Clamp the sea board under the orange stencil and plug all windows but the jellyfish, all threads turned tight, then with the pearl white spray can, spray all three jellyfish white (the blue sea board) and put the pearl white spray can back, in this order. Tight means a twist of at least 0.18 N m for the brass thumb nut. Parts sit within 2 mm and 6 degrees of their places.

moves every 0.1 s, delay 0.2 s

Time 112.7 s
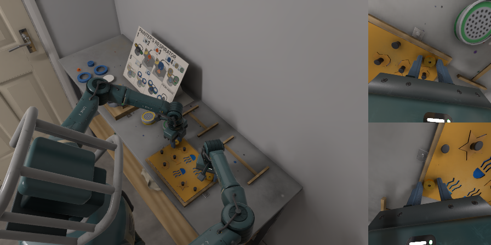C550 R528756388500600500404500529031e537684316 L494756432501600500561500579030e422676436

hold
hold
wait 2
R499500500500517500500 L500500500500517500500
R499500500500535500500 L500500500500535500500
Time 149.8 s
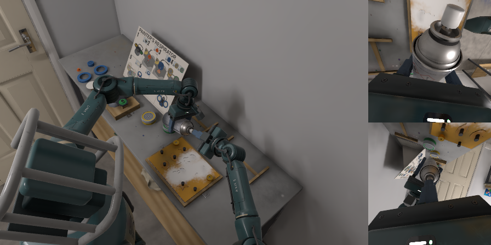C550 R512710413445541573443546431000e545697299 L496729431479597489416477451066e432671432

R518483477499498497500 L507499486497499498500
R523478471497496495540 L512499474494499496500
R528484467494495491540 L519500461491499493500
R531496464492493488540 L524500452489498490500e506504498
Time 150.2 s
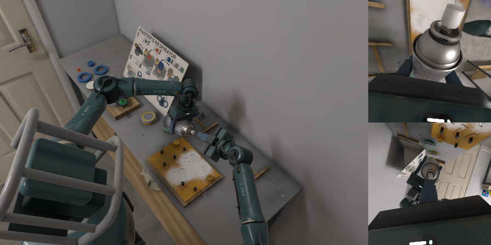C550 R519704404445545570447546429000e549693292 L499729425482597485416477451066e432672432

R532510463491492487540 L526499448488498490500
R534522462491492486540 L526499447487498490500
R534529463492492485534 L527499447487497489500
R533533464493492486500 L526499447488497489500
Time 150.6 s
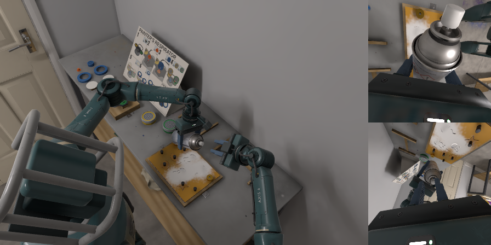C550 R533707388449563558464546418035e552687283 L509729403497594467414481453066e436675431

R532536466493492485500 L526499447488498489500
R531538467493492485500 L526499448488498489500
R530539469494492485500 L526499448488498489500
R530540469494492485500 L527500448488498489500
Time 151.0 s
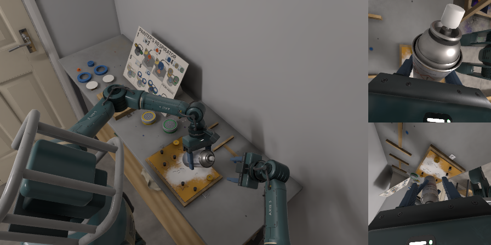C550 R547722373458579545485543411060e553687276 L520729380513586451413486453066e441681429

R528540471495493485500 L526501448488498489500e515517489
R526539473495493485500 L526501448488497489500e516518487
R521532479496494488500 L526501448488497489500e517519485
R514522486498496492500 L526503449488498488500e518523482
